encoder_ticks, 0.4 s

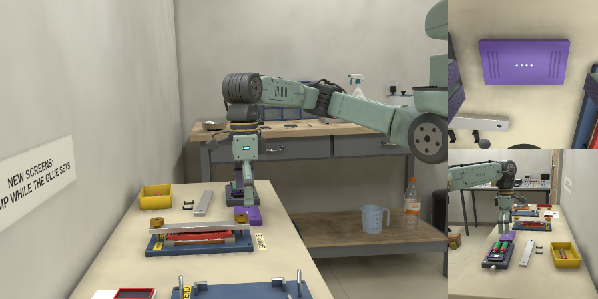R joints 57 100 -78 115 105 -96 -127, 655 16 51, 0 0 -100, -13 99 0, 120. Torso joints 608. Base. Camera 596 900 314, 12 -98 -17, -99 -11 -4
2692,3190,1160,3356,3237,950,600,120,608,0,0,2048

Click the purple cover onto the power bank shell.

2693,3182,1154,3360,3230,955,602,120,608,0,0,2048
